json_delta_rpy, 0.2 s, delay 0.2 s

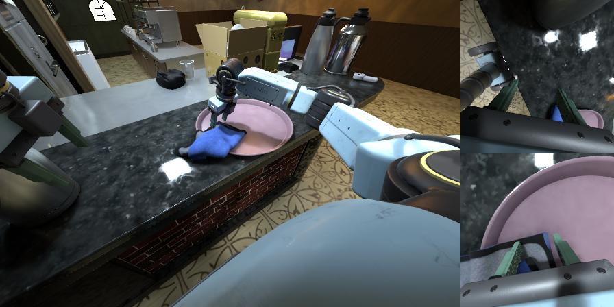R 568 -326 1031, 29 7 -95, 26 -97 1, 59. L 402 78 1194, 17 -6 -98, 85 -50 18, 71. Camera 88 -47 1397, 58 -40 -71, -57 -82 0

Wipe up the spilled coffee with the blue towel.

{"right": {"position": {"x": 0.5, "y": 0.4, "z": -3.3}}}
